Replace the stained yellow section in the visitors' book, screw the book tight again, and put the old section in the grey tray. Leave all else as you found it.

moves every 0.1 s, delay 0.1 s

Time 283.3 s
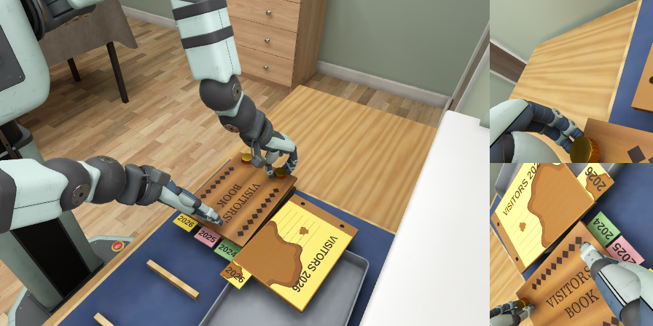C543 R483617357571504570521594473025t546587562i522621581m504629586r486619585e414551282 L518634384500600500422500437029t513480604i520437606m505440605r492464547e474525382

Rm495505492 L500499498501443500500t500502500i500500499m500499500r500501504
L500499499501443500500r500501504
Rm495506490 L500499499501443500500i500501500r500501505
Rm496505492 L500500500500444500500t500501500r500501504
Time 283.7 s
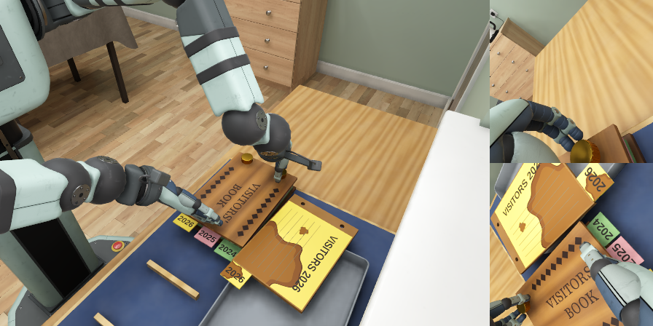C543 R483617357571504570521594473025t546587562i522621581m503628585r486619585e414551282 L518634383500600501496501400031t513482604i520438605m505438605r492465551e475538377

Rm496507490 L500500500500446500500r500501504e498552487
Rm496508489 L500500498500455500500e496541491
Rm496509488 L499498497499475500500
Rm496506493
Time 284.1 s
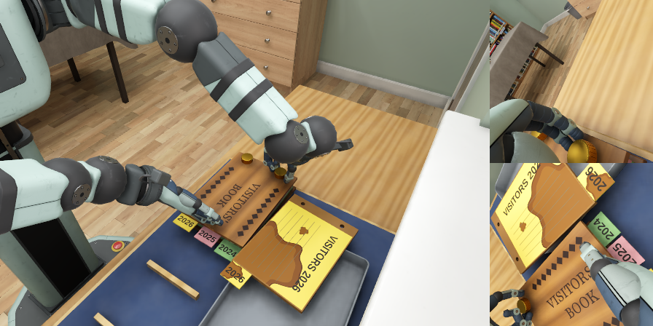C543 R483616357571504570521594473025t546587562i522621581m503629584r486619585e414551282 L519634383500600501555500416032t513483604i520438605m505439605r492466555e475553374

Rm496508490 L498498500500499500500
Rm496505494
L499500500
Rm496504494r500499500
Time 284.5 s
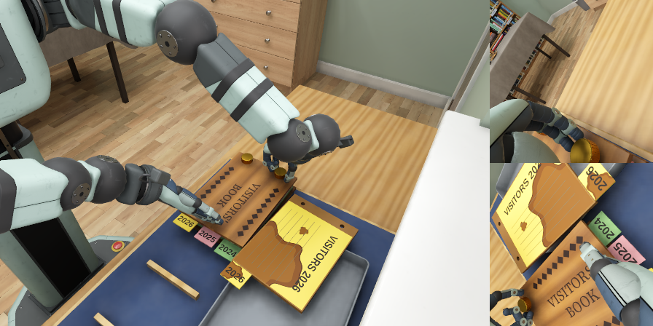C543 R483616357571503570521594474026t546587562i522621581m503629585r486619585e414551282 L519634382500600501556500417032t513483604i520438605m505439605r492466555e475553374

Rr500502497 Lt500498500i500503500m500503500
Lt500495500i500506500m500505500
Rm496505494 Lm500505500
Lt500496500i500501500m500505500
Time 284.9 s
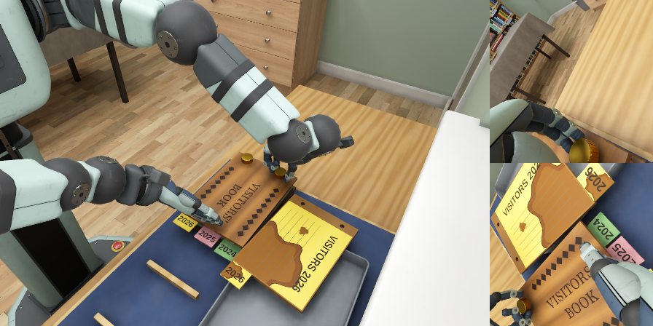C543 R483617357571504570521594473025t546587562i522621581m503629586r486619586e414551282 L519634382500600501555501417024t513479604i520441606m505442606r492466555e475553374

Lt500501500i500502499m500501499
Rm496506492 L499500500500501500500t500497499i500505499m500502499r500500499
Rm496504494 L499500501500508500500t500492498i499507499m500505498r500500498
L499500502499528500500t501489497i499508498m500506498r500500497
